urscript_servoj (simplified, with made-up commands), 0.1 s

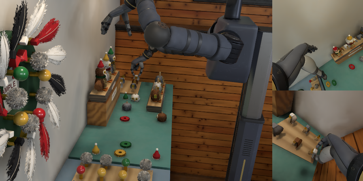R joints 23 51 -15 66 64 -51 -19, 575 -527 67, 0 0 -100, 100 8 0, 14, tips 15 26 124, 15 67 125, 7 43 74, -10 41 65, -22 39 59. L joints 103 37 -70 101 72 -98 60, 554 134 482, 0 0 -100, -100 0 0, 96, tips 15 12 123, 21 -106 124, 4 -106 125, -13 -107 122, -28 -104 102. Torso joints 785. Base. Camera 198 1539 775, 17 -91 -37, -98 -20 5
right: servoj([0.4026, 0.8983, -0.2532, 1.1528, 1.1195, -0.8952, -0.3339])
right: rq_move(218)
right: set_thumb([0.015, 0.026, 0.124])
right: set_index([0.015, 0.067, 0.125])
right: set_middle([0.007, 0.043, 0.074])
right: set_ring([-0.010, 0.041, 0.065])
right: set_little([-0.022, 0.039, 0.059])
left: servoj([1.7987, 0.6383, -1.2254, 1.7710, 1.2595, -1.7162, 1.0522])
left: rq_move(0)
left: set_thumb([0.015, 0.012, 0.123])
left: set_index([0.021, -0.106, 0.124])
left: set_middle([0.004, -0.106, 0.125])
left: set_ring([-0.013, -0.107, 0.122])
left: set_little([-0.028, -0.104, 0.102])
set_torso([0.785])
set_base([0.000, 0.000, 0.0000])

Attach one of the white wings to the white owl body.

right: servoj([0.3999, 0.8907, -0.2544, 1.1396, 1.1198, -0.8835, -0.3453])
right: rq_move(233)
right: set_thumb([0.015, 0.030, 0.124])
right: set_index([0.015, 0.062, 0.125])
right: set_middle([0.007, 0.044, 0.074])
right: set_ring([-0.010, 0.041, 0.066])
right: set_little([-0.021, 0.039, 0.060])
left: servoj([1.7990, 0.6387, -1.2251, 1.7723, 1.2599, -1.7168, 1.0530])
set_base([0.000, 0.000, 0.0002])
